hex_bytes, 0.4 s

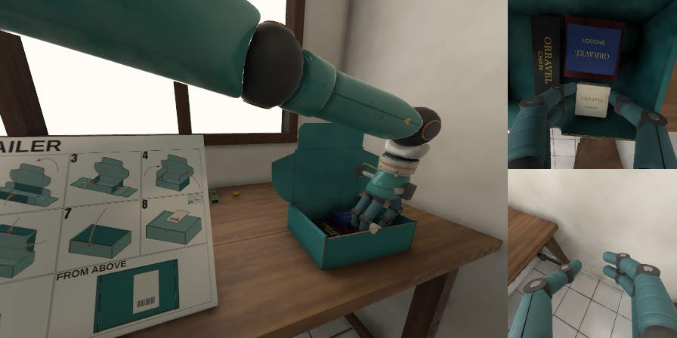R 544 104 38, 56 63 54, 71 -1 -71, 30, tips 0 -24 145, 12 23 147, -12 23 147. L 283 233 358, -5 99 14, 95 0 30, 42, tips 0 31 145, 12 -28 146, -12 -29 147. Base. Head 46 14. Camera 281, 0 24 97, 100 0 0

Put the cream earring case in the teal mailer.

800800800800800800C2980080080080080080080080080082B8028FD800800800C598008A282A80079081380077C819800800800800800
